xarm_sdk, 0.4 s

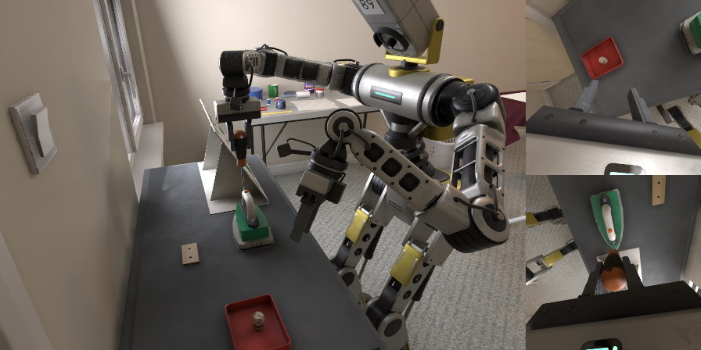R 495 -106 250, 0 0 -100, 99 -15 0, 33. L 508 240 193, 41 2 -91, -69 -65 -32, 54. Base. Camera 783 717 574, -35 -83 -43, -91 41 -4
right.set_servo_cartesian([495.4, -105.7, 250.4, -179.9, 0.1, 81.3])
right.set_gripper_position(251)
left.set_servo_cartesian([507.6, 240.1, 192.8, -160.7, -14.8, -51.7])
left.set_gripper_position(416)
base.move(0.0, 0.0, 0.0)

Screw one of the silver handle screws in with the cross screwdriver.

right.set_servo_cartesian([492.1, -107.0, 250.2, -180.0, 0.0, 131.4])
right.set_gripper_position(3)
